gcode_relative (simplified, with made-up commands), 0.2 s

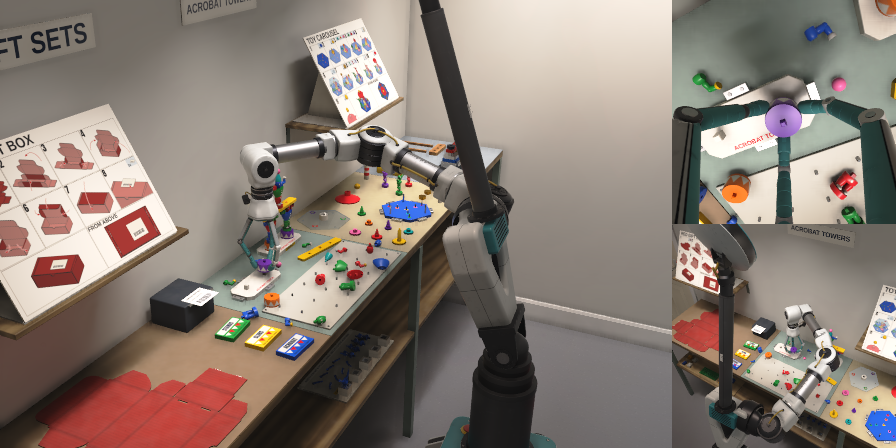R 692 -1 39, 0 0 -100, -84 -55 0, 36, tips 0 -25 199, 21 12 199, -22 13 199. Camera -229 1682 1002, 35 -84 -40, -92 -39 0

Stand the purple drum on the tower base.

G91 G1 X0.7 Y0.1 Z-7.3 A0.0 B0.0 C0.2 S21.5
